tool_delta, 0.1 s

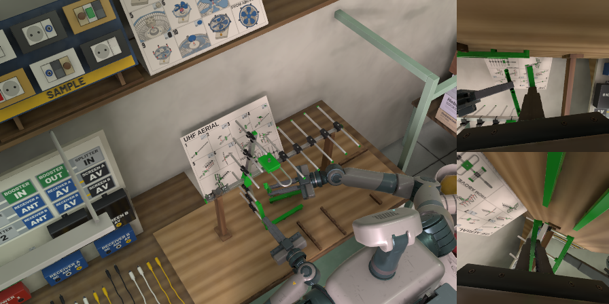R 66 1535 1071, -97 21 -10, 17 37 -91, 12. L 44 1548 942, -53 0 85, -84 17 -52, 0. Base. Camera 1666, -5 77 64, 100 6 0

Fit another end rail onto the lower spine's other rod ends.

R518446543509498517488 L500500500 B500500500
